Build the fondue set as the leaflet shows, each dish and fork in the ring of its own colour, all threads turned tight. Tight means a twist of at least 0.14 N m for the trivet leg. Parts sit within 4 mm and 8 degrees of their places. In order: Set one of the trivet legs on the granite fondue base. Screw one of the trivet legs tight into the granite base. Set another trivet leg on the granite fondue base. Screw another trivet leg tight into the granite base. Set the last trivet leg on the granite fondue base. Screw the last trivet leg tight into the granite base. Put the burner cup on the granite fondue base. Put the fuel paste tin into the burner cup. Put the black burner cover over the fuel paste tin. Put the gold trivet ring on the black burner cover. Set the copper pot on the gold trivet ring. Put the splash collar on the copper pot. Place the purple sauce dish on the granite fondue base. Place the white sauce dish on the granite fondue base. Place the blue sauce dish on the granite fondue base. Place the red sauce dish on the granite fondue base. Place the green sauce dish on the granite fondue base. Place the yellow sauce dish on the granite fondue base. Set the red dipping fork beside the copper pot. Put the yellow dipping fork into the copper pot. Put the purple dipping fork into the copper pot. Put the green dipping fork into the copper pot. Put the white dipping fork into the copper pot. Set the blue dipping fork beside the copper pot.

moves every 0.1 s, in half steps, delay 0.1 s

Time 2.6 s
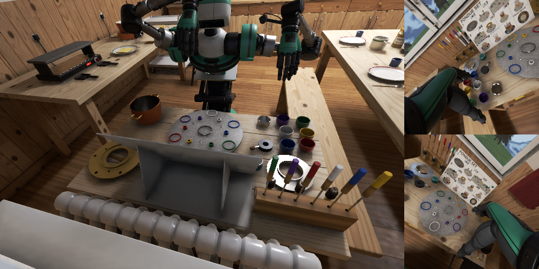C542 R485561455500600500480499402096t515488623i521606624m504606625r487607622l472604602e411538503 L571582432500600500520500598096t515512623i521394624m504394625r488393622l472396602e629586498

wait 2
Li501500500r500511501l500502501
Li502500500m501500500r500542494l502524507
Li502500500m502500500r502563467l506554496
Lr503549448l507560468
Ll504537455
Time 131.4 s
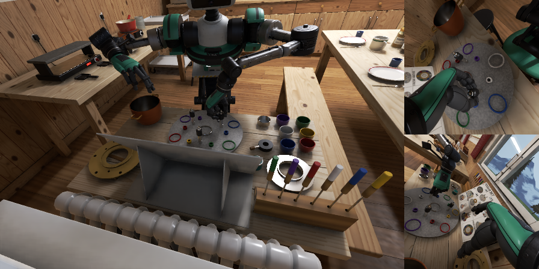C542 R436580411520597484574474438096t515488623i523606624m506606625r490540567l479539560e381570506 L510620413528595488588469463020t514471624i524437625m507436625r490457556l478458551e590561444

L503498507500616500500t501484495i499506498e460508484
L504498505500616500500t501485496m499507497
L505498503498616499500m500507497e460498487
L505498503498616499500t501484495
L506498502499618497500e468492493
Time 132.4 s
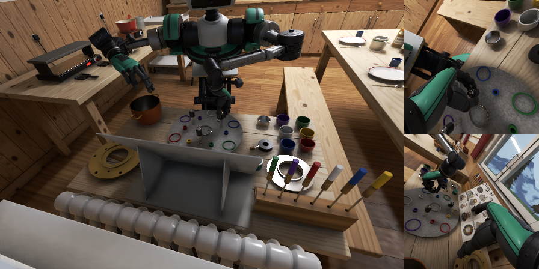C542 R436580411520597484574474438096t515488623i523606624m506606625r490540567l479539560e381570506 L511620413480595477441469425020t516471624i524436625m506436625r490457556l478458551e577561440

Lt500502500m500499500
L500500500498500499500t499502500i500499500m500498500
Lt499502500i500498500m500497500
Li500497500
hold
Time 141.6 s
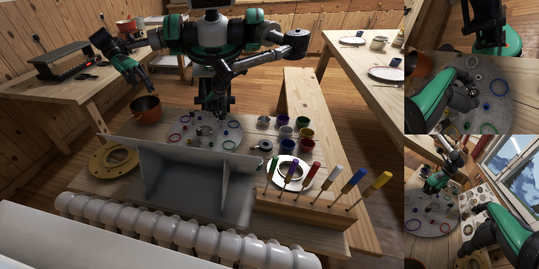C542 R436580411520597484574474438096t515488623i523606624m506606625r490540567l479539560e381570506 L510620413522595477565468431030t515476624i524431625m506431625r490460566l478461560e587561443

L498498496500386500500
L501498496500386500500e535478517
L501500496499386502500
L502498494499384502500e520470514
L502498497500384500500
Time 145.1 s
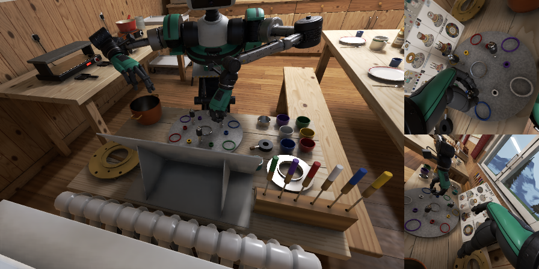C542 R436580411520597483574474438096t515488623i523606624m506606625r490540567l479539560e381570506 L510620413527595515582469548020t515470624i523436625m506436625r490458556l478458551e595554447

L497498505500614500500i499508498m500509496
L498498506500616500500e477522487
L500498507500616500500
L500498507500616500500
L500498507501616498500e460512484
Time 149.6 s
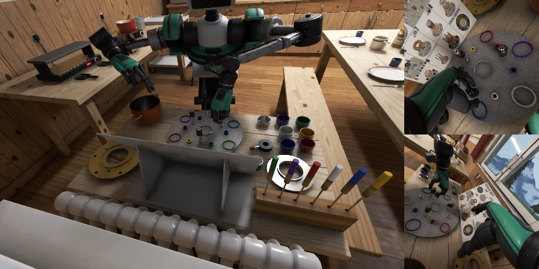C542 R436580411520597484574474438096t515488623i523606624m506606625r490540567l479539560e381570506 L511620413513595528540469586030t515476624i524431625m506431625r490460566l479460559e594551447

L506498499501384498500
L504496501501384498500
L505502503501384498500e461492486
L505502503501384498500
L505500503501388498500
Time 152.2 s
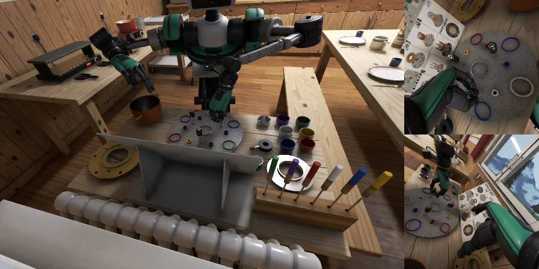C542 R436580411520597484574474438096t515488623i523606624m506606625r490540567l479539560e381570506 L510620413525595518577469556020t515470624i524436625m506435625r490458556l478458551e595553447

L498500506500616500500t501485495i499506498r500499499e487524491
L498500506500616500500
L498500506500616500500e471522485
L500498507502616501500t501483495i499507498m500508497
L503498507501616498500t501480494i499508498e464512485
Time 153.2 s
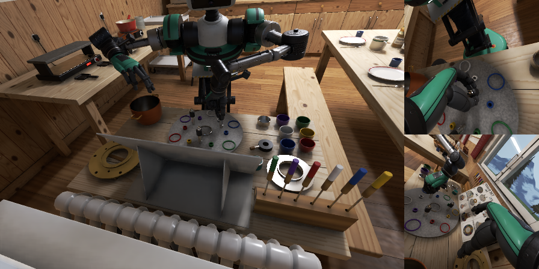C542 R436580411520597484574474438096t515488623i523606624m506606625r490540567l479539560e381570506 L510620413500595469504469405020t516470624i524436625m506436625r490457555l478458551e581562441

L506498502499612497500e475490495
L504498501499600497500t499484495
L503498499499580497500t500488497i499505499m500506498
L502498501498548499500t500496499i499502500m500502499
Lt500501500i500499500m500499500
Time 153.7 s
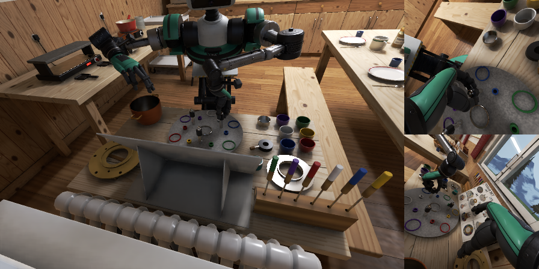C542 R436580411520597484574474438096t515488623i523606624m506606625r490540567l479539560e381570506 L511620413478595477437469429021t516471624i524435625m507435625r490457555l478458551e577561440

Lt500501500
L502500501499500497500t499502500i500499500m500498500
Lt499502500i500498500m500497500
Lt499502500i500497500m500497500
hold
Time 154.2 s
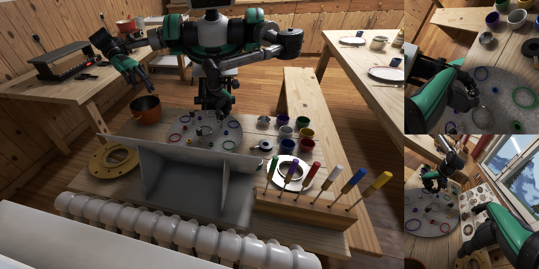C542 R436580411520597484574474438096t515488623i523606624m506606625r490540567l479539560e381570506 L511620414479595478435469430026t516474624i524433625m507432625r490457555l478458551e577561440

Lt500502500i500499500r500501504l500501503
hold
Lt500501500r500502507l501502506
Li499500500r500501504l500501503
Ll500500503
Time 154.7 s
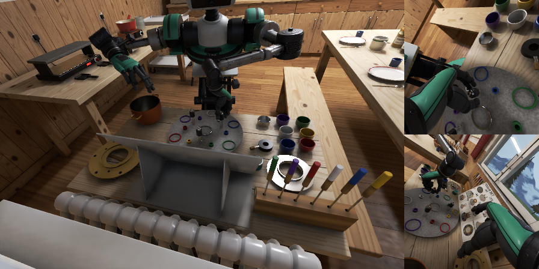C542 R436580411520597484574474438096t515488623i523606624m506606625r490540567l479539560e381570506 L511620414479595477435469430029t515476624i524431625m507431625r490460562l478460556e577561440

Lr500500502l500500502
hold
L499498502500496500500r500500502
L499498502500470500500r500500502l501500501e500498500
L496500502500440500500
L496500502500412500500e511504502
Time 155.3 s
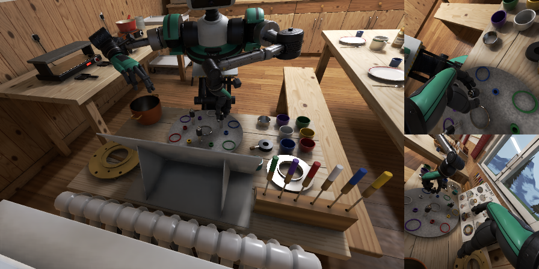C542 R436580411520597483574474438096t515488623i523606624m506606625r490540567l479539560e381569506 L510620414484595473451469418030t515476624i523431625m507431625r490460565l479460559e577561440

L496500502500396500500l500501501
L494500501500388500500e525504505
L493500500500386500500
L494498498499384502500e535498509
L495498497499386502500
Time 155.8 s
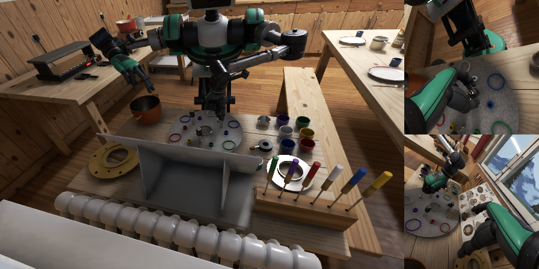C542 R436580411520597484574474438096t515488623i523606624m506606625r490540567l479539560e381570506 L510621413514595472541469414030t515476624i523431625m507431625r490460566l478461560e583562441

L498498496499386502500e540490516
L498500496500386500500
L498498496500386500500e538482516
L499500494499386502500
L500498493499386502500e529474515
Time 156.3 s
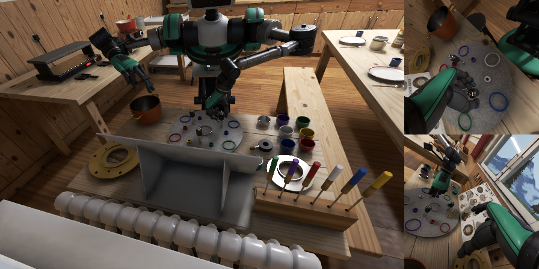C542 R436580411520597484574474438096t515488623i523606624m506606625r490540567l479539560e381570506 L510621413531595497594468491030t515476624i523431625m507431625r490460566l478461560e592558445

L502498494499386502500
L502498497500384500500
L504500498500384500500e505474506
L505500496500386500500
L504500498500386500500e487474498
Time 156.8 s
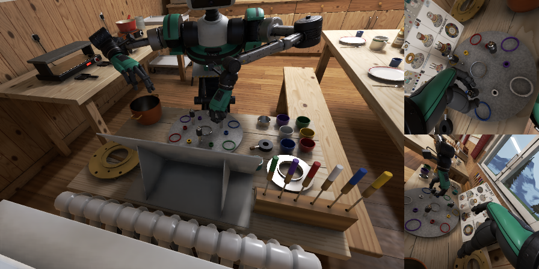C542 R436580411520597484574474438096t515488623i523606624m506606625r490540567l479539560e381570506 L511621413519595525557469576030t515476624i523431625m507431625r490460566l478461560e595552447

L506498499500384500500
L506498499500384500500e472482491
L506500502501384498500
L505500503501386498500e457490485
L505500503501386498500
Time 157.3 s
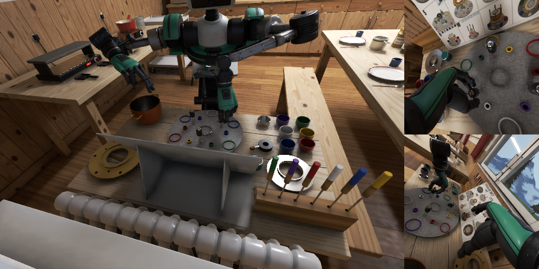C542 R436580411520597484574474438096t515488623i523606624m506606625r490540567l479539560e381570506 L511620413491595530473469591030t515476624i523431625m507431625r490460566l478461560e590548446

L505498503501388498500e459498486
L501498506501400498500
L501500506501420498500t500497500i500502500m500503500
L499500504501454498500t500495500i500504500m500505500
L502500501500482500500i500504500
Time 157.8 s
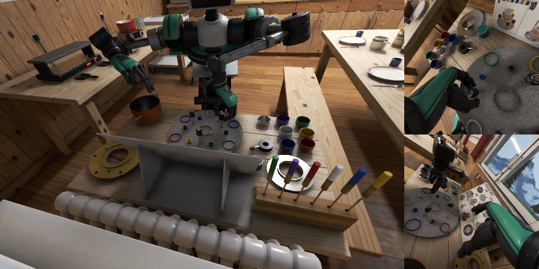C542 R436580411520597484574474438096t515488623i523606624m506606625r490540567l479539560e381570506 L511620413472595512413469538025t515473624i523433625m507434625r490460566l478461560e581549442

Li500501500m500502500
Lt501484495i499506498m499507497r500500498l501499498
Lt503472489i499512496m499512494r500500497
L500498500500506500500t503471489i499513496m499512495r500500497l501500497
L498498499500532500500t503473490m500513495r500500497l500500498e507488505
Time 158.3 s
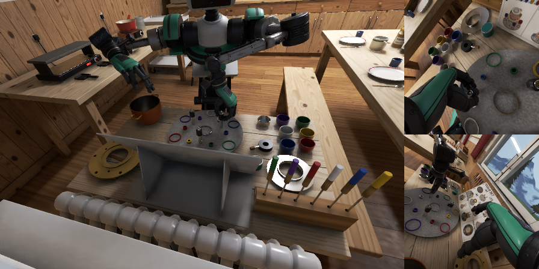C542 R436580411520597484574474438096t515488623i523606624m506606625r490540567l479539560e381570506 L511621413472595512413469538019t516470624i524436625m506436625r490460563l479460557e581549442

L499498497502562501500t502475491r500500497l500500498
L498498496502590501500t502478492i498511497m500512495r500500497l500500498
L496500495500610500500t501480493i498509497m500510496r500500497l501499498e538502512
L493498495499618502500t501483495i498507498m500508497l501499498
L494498498501620503500t501485495i498506498m500507497r500499497l500499498e539506514
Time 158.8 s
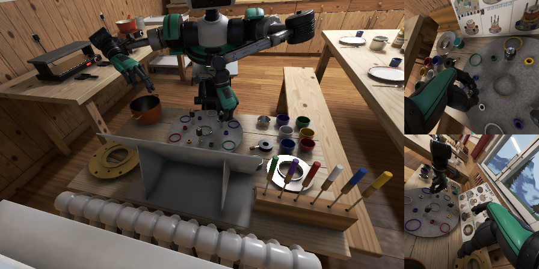C542 R436580411520597484574474438096t515488623i523606624m506606625r490540567l479539560e381570506 L511621413490595529467469589019t515470624i524436625m506436625r490460559l479460554e588548445

L493498500501620503500t501487496m500506497l500500498
L493498500499620502500i499506499l500499498
L493498503499620502500m500507497r499499499e526518508
L493498503499620502500t502483495i499508498m500509497l500499499
L494498505500620500500r500498499
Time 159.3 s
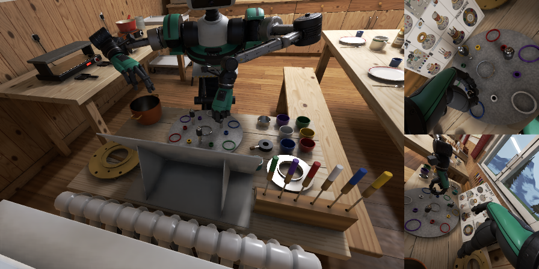C542 R436580411520597484574474438096t515488623i523606624m506606625r490540567l479539560e381570506 L510621413521595523563469572020t515471624i524436625m506436625r490458557l478458551e595552447

L495498507500618500500t502479493i498509497m499510496e498522496
L497498508500620500500t504468487i498514495m499515493r500499500e488522492
L497498508500620500500t504465484i498516494m499517492e479522488
L498498506502620501500t504464484i498517494m500518492e476526486
L500498507500620500500t504464483m500518491
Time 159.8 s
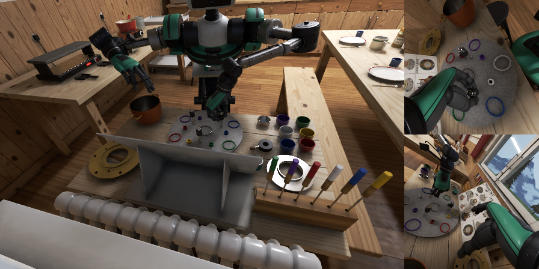C542 R436580411520597484574474438096t515488623i523606624m506606625r490540567l479539560e381570506 L510621413530595493593469480018t515470624i524437625m506436625r490457556l478458551e592558445

L502498508500620500500e462516484
L503498507499620497500
L504498508499622497500
L505498506499620497500e460502487
L505498506499604497500e466494489
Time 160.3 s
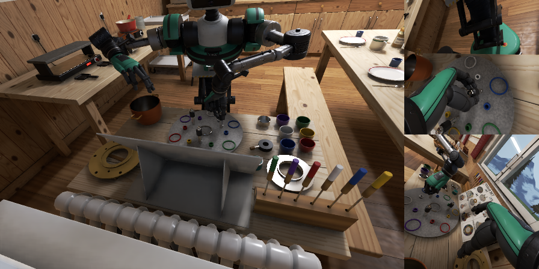C542 R436580411520597484574474438096t515488623i523606624m506606625r490540567l479539560e381569506 L510621413511595471537469412018t517470624i525437625m507437625r490457556l478458551e584562442

L505498503499584497500e476494493
L505498503499550497500
Lt496464483i497518493r500500499
hold
Lt494465484
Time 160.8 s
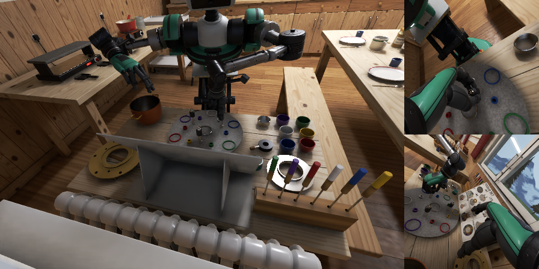C542 R436580411520597484574474438096t515488623i523606624m506606625r490540567l479539560e381570506 L510621413496595470491470405017t522469624i524436625m507438625r490457556l478458551e579561440

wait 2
L506496502498512499500
L506496502498520499500t494465483i497518494
L506496502497524498500
L506496502498522496500t492465484m499515492
hold
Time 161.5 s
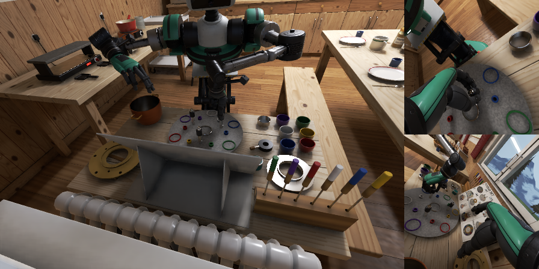C542 R436580411520597484574474438096t515488623i523606624m506606625r490540567l479539560e381570506 L510621414492595471479470407017t522469624i523435625m506439625r490457556l478458551e578562440

hold
Lt490465483m500515491
L503498502497502498500
hold
Lt490466484m501516491
Lt496474490i498514496m501512494
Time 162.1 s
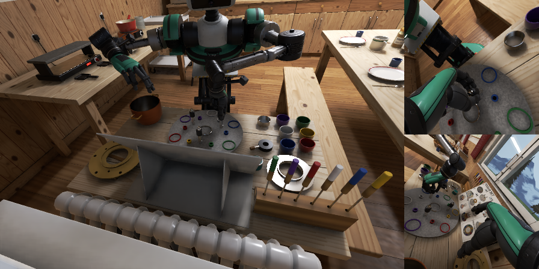C542 R436580411520597484574474438096t515488623i523606624m506606625r490540567l479539560e381570506 L510621413491595471476469408017t521469624i523435625m504439625r490457556l478458551e578562440

Lt496491497i499505499m501504498
Lt500501500i500499500m500499500
Li500499500m500498500
Lt499501500i500498500m500498500
L502498501t499501500i500498500m500497500
Lt498504500i500495500m500494500r500501501l500501501
Lt496504500i500497500m501494500r500501502
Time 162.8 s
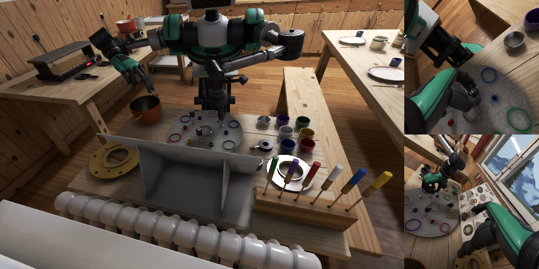C542 R436580411520597484574474438096t515488623i523606624m506606625r490540567l479539560e381570506 L510621414492595470475469408023t521473624i523433625m504436625r490457556l478458551e578561440

Lt495503500i500499500r500502506l501502505
Lt496501500i500501500m501499500r500501504l500501504
L500496500m501500500
L500482500r500500502l501501503
L502466501t499503500i500497500m501497500
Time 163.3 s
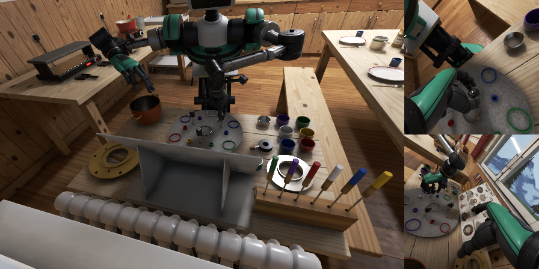C542 R436580411520597484574474438096t515488623i523606624m506606625r490540567l479539560e381570506 L510620414492595470475469408031t516476624i523431625m506431625r490459561l478460555e578561440

L506454502t500508500i500491500m500491500r500500502l501501503e505474503
L519452504503496499500t500513500i500486500m500486500r500500502
L552476506508488498500t500516500i500484500m500484500r500500502
L585508510514478497500t500513500i500488500m500488500r500500502l500499501
L607528513519468496500e583518531
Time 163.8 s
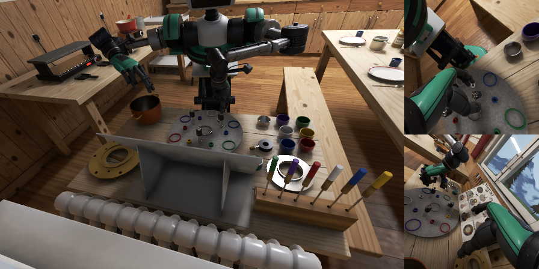C542 R436580411520596483574474438096t515488623i523606624m506606625r490540567l479539560e381570506 L518612415494596473480472406063t515491625i523414625m506414625r490459564l479462559e587558443

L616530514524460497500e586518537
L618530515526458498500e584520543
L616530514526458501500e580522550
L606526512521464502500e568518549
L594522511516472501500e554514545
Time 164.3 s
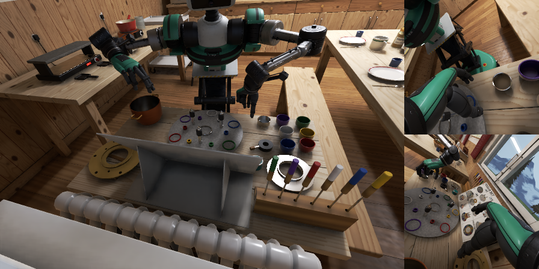C542 R436580411520597484574474438096t515488623i523606624m506606625r490540567l479539560e381570506 L545619419501600491511491401072t515497624i523410625m506410625r490459565l479461560e605562452

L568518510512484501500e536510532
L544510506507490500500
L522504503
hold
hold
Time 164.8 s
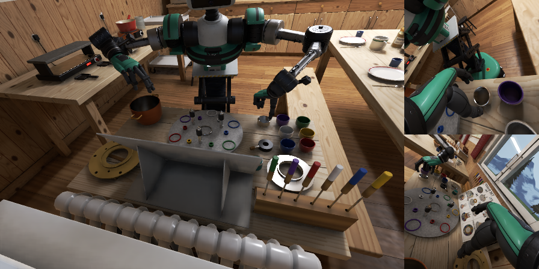C542 R436580411520597484574474438096t515488623i523606624m506606625r490540567l479539560e381569506 L561623421500600500526500403072t515497624i523410625m506410625r490459565l479461560e614565459

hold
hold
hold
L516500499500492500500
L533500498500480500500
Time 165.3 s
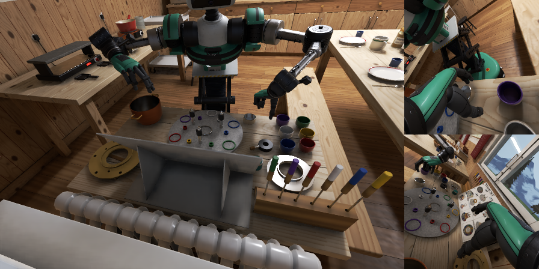C542 R436580411520597484574474438096t515488623i523606624m506606625r490540567l479539560e381569506 L561623421500600500526500403072t515497624i523410625m506410625r490459565l479461560e614565460

L548500497500466500500
L557498495500454500500
L561498496500448500500
L558500496500450500500
L548500497500462500500
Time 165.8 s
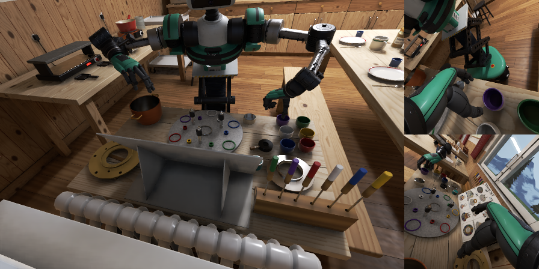C542 R436580411520597483574474438096t515488623i523606624m506606625r490540567l479539560e381569506 L574623420500600500559500419072t515497624i523410625m506410625r490459565l479461560e623565471

L537500496500476500500
L521500498500488500500
L510500500
hold
hold
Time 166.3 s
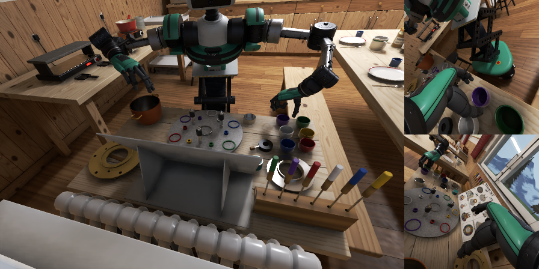C542 R436580411520597484574474438096t515488623i523606624m506606625r490540567l479539560e381569506 L581623419500600500571500429072t515497624i523410625m506410625r490459565l479461560e625566474

hold
L497510498
L495524497498500499500
L495538497e496502492
L497544498t500497500i500502500m500502500
L498538499t500494500i500503500m500503499
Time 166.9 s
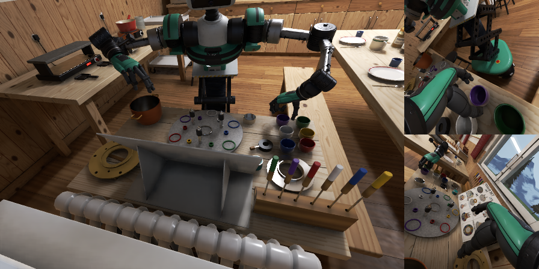C542 R436580411520597484574474438096t515488623i523606624m506606625r490540567l479539560e381570506 L580629418500600500571500429072t515497624i523410625m506410625r490459565l479461560e624566473

L499530502t500498500m500502500
L500516500t500496500i500505500m500505500
Lt500496500i500505500m500505500
Li500505500m500505500
Lt500496500i500505500m500505500
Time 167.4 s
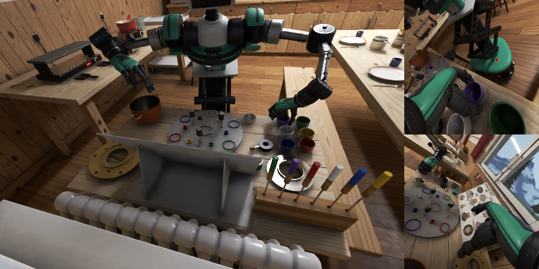C542 R436580411520597483574474438096t515488623i523606624m506606625r490540567l479539560e381570506 L580634418500600500571500429059t515490624i523417625m506417625r490459565l479461560e624568472

Lt500496500
Lt500499500i500501500m500501500
Lt500488499i500506500m500505499r500500499l500500499
Lt501476496i499512499m500510498r500500497l500500497
Lt502471494i499515498m500512497
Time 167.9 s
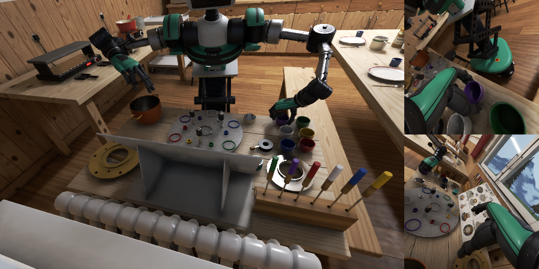C542 R436580411520597484574474438096t515488623i523606624m506606625r490540567l479539560e381570506 L580634418500600500571500429050t515486624i524420626m506422625r490459565l479461559e624568472

L499496502t502479496i499511498m500509498r500500497l501499497
L500482500t502484498r500500497
L498462499t502488499i499508499m500506499l501499498
L486436495500496500500t501492499i500507499m500505499r500500497l500500498
L468418490500492500500t501493499i500505500m500503500l500500498
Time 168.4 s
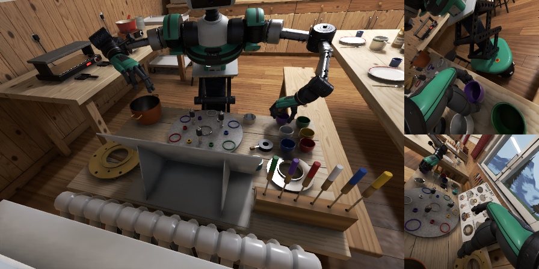C542 R436580411520597484574474438096t515488623i523606624m506606625r490540567l479539560e381570506 L580629418500600499571499429049t515486625i523421625m506423625r490459560l479460555e625566473

L438420477500490500500t501495500i500504500m500502500r499499498l500500498e482478470
L409436467501488498500t501495500m500501500l500500499e467480453
L389454460501484498500t500496500i499503500r500499501l500500501e456484443
L381464462500482500500t500496500m500501500r500500503l500500502e452488443
L380468466499482502500l501501503e448490445
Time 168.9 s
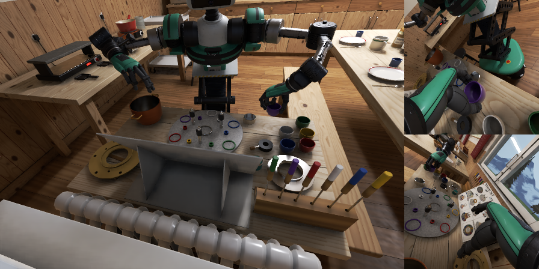C542 R436580411520597484574474438096t515488623i523606624m506606625r490540567l479539560e381570506 L559613411501600500578499438051t515487625i524421626m506422625r490458559l478460553e616562462

L379468471499480502500r500501502e446488448
L377466478499480502500t501494500r500500501e446486455
L375470487499480502500t501494499i500504499e443488456
L375468494499480502500r500500499l500499499e446484465
L375472502499480502500r500500499e442484465
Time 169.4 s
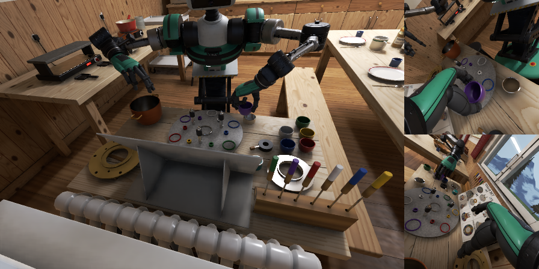C542 R436580411520597484574474438096t515488623i523606624m506606625r490540567l479539560e381570506 L527604405501600501588500452050t516487625i524421625m506422625r490459562l479461556e601558450

L375480506499480502500i500504500e441484469
L378502511499480502500e440492471
L393536511499482502500e447504478
L414574512498484503500e456520482
L447596507498486503500
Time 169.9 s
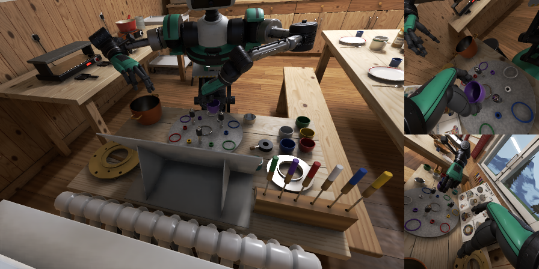C542 R436580411520597483574474438096t515488623i523606624m506606625r490540567l479539560e381569506 L497606407501600501594500467050t516487624i524421625m506422625r490459561l479460555e586557443

L473596504499490502500t500495500
L489576502499494502500
L497552501497496501500t501496500i499503500
L502526501r500500501l500500501
hold
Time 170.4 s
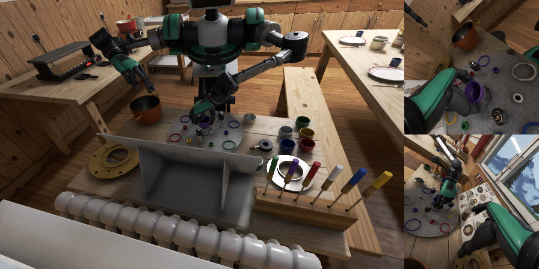C542 R436580411520597484574474438096t515488623i523606624m506606625r490540567l479539560e381569506 L491624408500600500596500474051t515487624i524421626m506422625r490459561l479460555e584565442

Lt500495500i500504500
L500500500t500494500m500502500r500500499l501500499
hold
hold
Lt500496499
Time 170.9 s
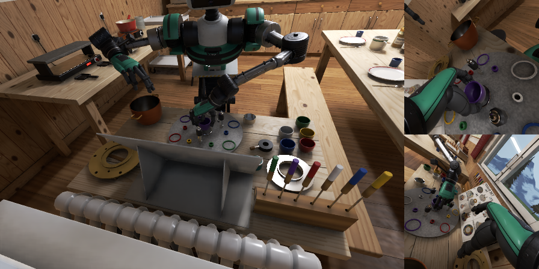C542 R436580411520597484574474438096t515488623i523606624m506606625r490540567l479539560e381569506 L491626408500600500597500474050t516487625i524421626m506422626r490459561l479460555e584565442

Li500503499m500501499r500500501l500500501
Lt500497500
L502500501497500501500t500497500r500500502l500501502
L503504502492500502500t500494500i499503500m500502500
L503508502485500504500t501490500i499504500m500503500r500500499l500500499
